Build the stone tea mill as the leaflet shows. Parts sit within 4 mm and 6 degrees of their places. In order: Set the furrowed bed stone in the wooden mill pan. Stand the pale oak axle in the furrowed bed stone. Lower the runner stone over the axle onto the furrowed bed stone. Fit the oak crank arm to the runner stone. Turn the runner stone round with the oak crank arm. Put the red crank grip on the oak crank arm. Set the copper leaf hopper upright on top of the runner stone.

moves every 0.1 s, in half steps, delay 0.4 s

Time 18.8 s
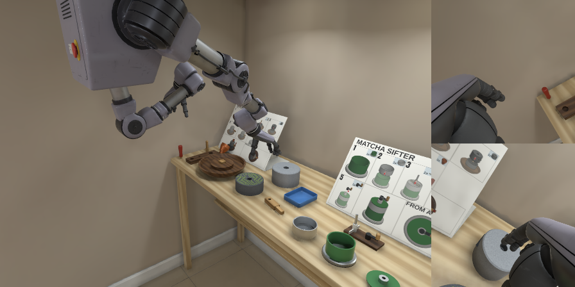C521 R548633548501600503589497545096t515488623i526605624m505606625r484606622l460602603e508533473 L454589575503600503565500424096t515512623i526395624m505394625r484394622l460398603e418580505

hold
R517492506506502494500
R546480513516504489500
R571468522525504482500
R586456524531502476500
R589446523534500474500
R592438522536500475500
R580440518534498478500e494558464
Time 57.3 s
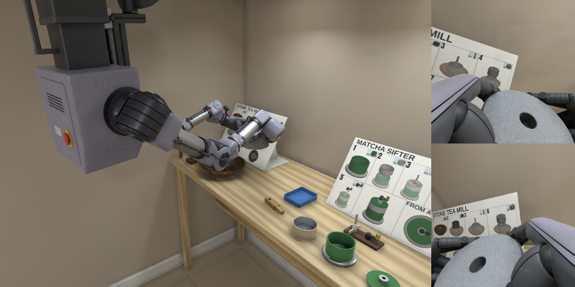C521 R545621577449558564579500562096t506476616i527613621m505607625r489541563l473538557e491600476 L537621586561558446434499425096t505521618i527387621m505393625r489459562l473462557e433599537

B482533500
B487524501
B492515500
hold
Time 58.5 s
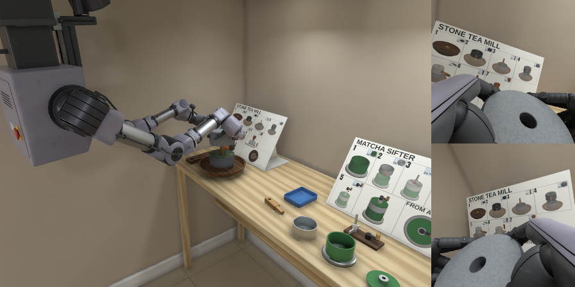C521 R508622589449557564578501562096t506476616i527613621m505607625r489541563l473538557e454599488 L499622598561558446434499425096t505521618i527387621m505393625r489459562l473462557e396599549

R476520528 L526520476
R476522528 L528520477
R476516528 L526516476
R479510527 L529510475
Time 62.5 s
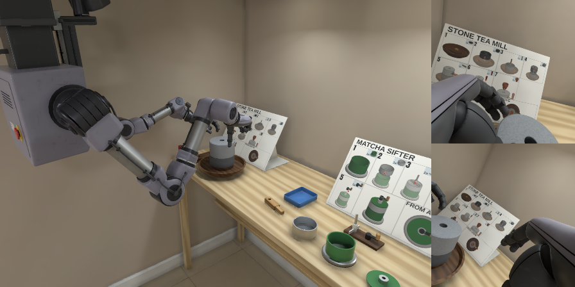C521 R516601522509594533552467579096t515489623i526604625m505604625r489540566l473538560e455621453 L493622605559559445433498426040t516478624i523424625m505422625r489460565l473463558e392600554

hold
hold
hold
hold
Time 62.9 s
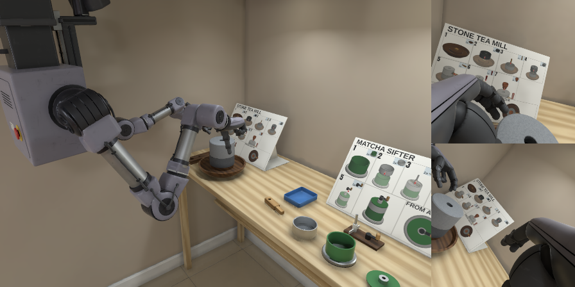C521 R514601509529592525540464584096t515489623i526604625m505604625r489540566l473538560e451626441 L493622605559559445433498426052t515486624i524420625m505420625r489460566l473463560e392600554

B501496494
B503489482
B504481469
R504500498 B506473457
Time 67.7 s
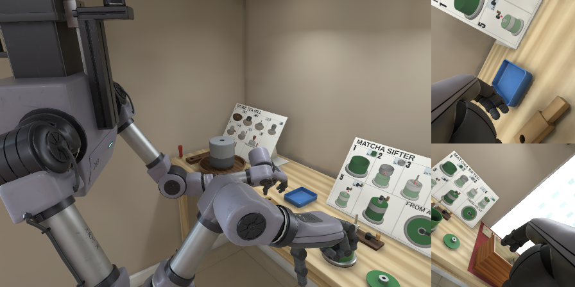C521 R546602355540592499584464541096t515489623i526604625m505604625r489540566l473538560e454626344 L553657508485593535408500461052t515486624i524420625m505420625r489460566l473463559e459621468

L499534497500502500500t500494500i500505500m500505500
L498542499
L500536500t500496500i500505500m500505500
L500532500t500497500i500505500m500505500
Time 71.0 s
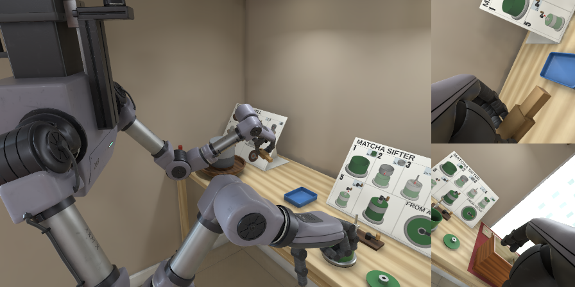C521 R546602355540592499584464541096t515489623i526604625m505604625r489540566l473538560e454626343 L545623538490592537404500473022t515473624i522436625m505436625r488458556l472461551e459617496

hold
hold
B500501501
B500508510
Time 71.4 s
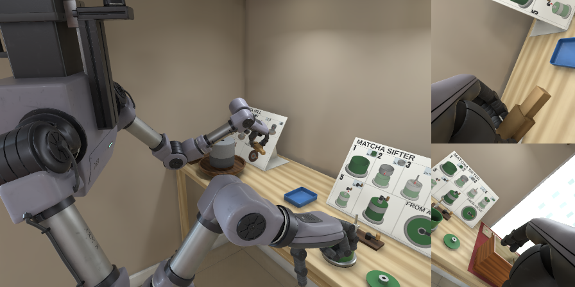C521 R546602355540592499584464541096t515489623i526604625m505604625r489540566l473538560e454626343 L542622550491592537403500477022t515473624i522436625m505436625r488458556l472461551e455614509

B501521527
B501534545
B501544557
B500547561
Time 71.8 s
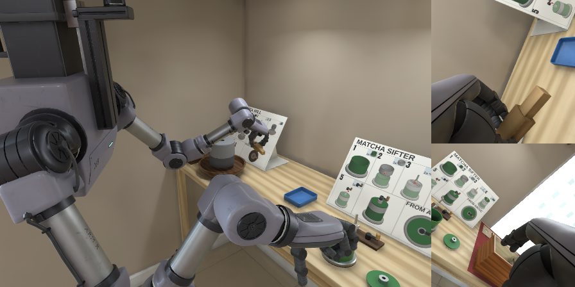C521 R546602355540592499584464541096t515489623i526604625m505604625r489540566l473538560e454626344 L542622551491592537403500477022t515473624i522436625m505436625r488458556l472461551e454614509

B500545559
B501536548
B501524532
hold
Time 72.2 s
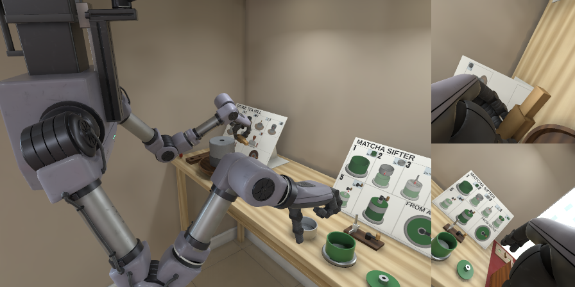C521 R552602390539592504578464552096t515489623i526604625m505604625r489540566l473538560e461626362 L521622583486592536407500464022t515473624i522436625m505436625r488458556l472461551e443614526

hold
hold
hold
hold
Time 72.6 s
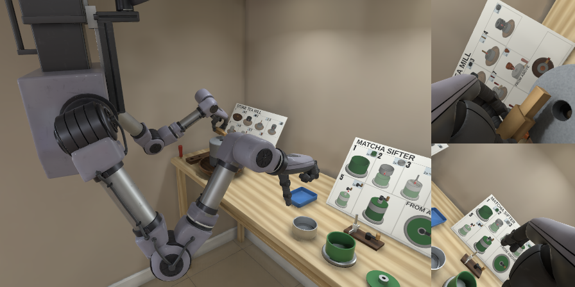C521 R553602423538592509571464561096t515489623i526604625m505604625r489540566l473538560e467626387 L498621611482592534412500453022t515473624i522436625m505436625r488458556l472461551e425614547

hold
hold
L506496525
L512492554500502500500
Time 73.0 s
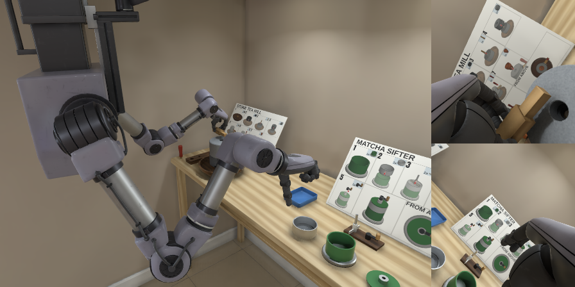C521 R553602421539592509571464561096t515489623i526604625m505604625r489540566l473538560e467626386 L499622609482592534412500453022t515473624i522436625m505436625r488458556l472461551e425614546

L517492585500504500500
L512500600500504500500
L491518597501506498500
L467534578501508498500
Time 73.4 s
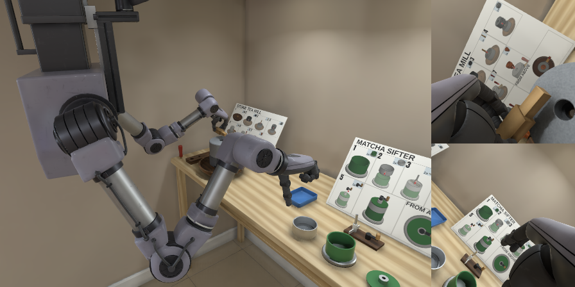C521 R553602421539592509571464561096t515489623i526604625m505604625r489540566l473538560e467626386 L500621612482592534412499453022t515473624i522436625m505436625r488458556l472461551e426613547

L445552530501508498500
L438562484501508498500
L447558464
L465544472500502500500
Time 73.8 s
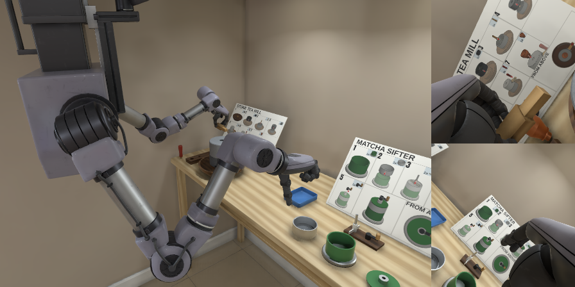C521 R553602421539592509571464561096t515489623i526604625m505604625r489540566l473538560e467626386 L500623632483592534410499456022t515473624i522436625m505436625r488458556l472461551e429604556

L487522487
hold
L500500500
hold
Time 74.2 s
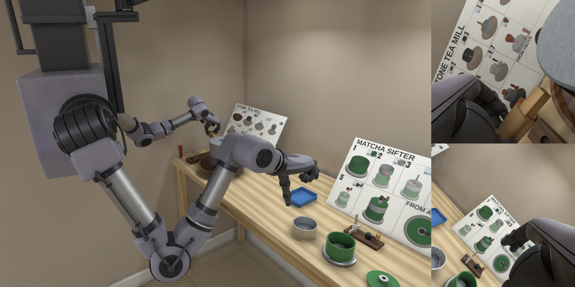C521 R553602421538592509571464561096t515489623i526604625m505604625r489540566l473538560e467626386 L489635630485592535408500461022t515473624i522436625m505436625r488458556l472461551e413609559

hold
L505502491497502501500
L508506484
L510504480498502499500
L509502482
L510500480
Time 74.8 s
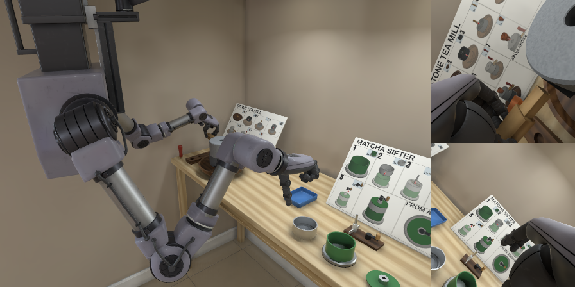C521 R553602421539592509571464561096t515489623i526604625m505604625r489540566l473538560e467626387 L488637629485592535408500461022t515473624i522436625m505436625r488458556l472461551e409611558

L511502478
L510502476
L511500474
L511498474
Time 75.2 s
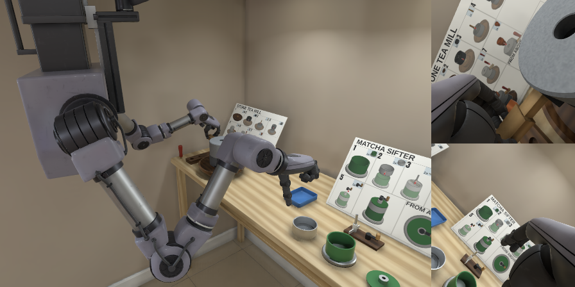C521 R553602421539592509571464561096t515489623i526604625m505604625r489540566l473538560e467626387 L490638625485593534408499462022t515473624i522436625m505436625r488458556l472461551e410612556

L512500477
L508500484
hold
Lt504472489m500512495r500499500l500499500
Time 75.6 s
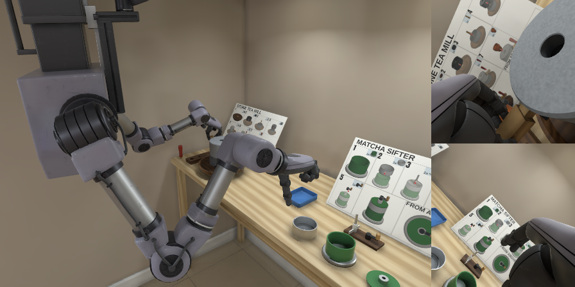C521 R553602421539592509571464561096t515489623i526604625m505604625r489540566l473538560e467626387 L492638620485593534408499462022t515473624i522436625m505436625r488458556l472461551e411614553

hold
L503500499500502500500t503478493i499511497m500509497
L515500507500516500500t501493499i500504499m500503499
L530500513500530500500t500501500i500500499m500500499r500501500l500501500
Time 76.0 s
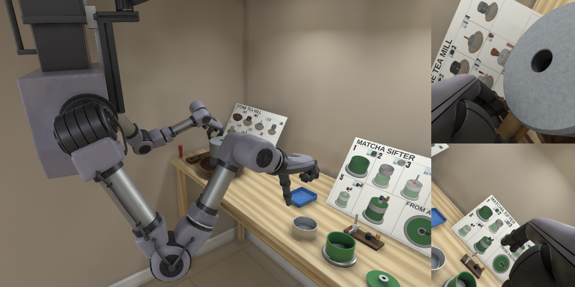C521 R553602421539592509571464561096t515489623i526604625m505604625r489540566l473538560e467626387 L493638617485593534408499462022t515473624i522436625m505436625r488458556l472461551e413615551

L540498515500538500500i500499500m500499500
L548500513500542500500t500498499i500497500m500497500
L554502511500542500500t500495499
L555502510499536497500t500495499i500496500m500496500
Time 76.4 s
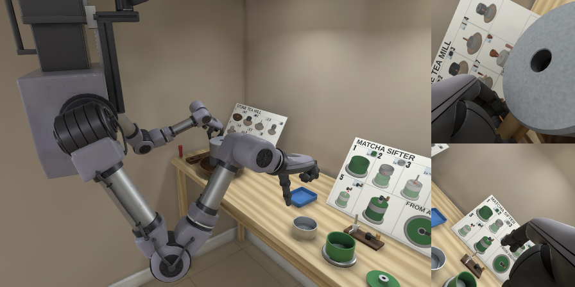C521 R553602421539592509571464561096t515489623i526604625m505604625r489540566l473538560e467626387 L494638617486593534406499466023t515474624i522436625m505436625r488457556l472460551e413615552

L557500506499524497500t500496499i501493500m500493500r500501503l500501502
L560500505t500498499i501490500m500490500r500501505l500501505
L562500502t500500499i501489500m500489500r500501505
L561500499t500501500i501489501m500489501r500501506l500501505
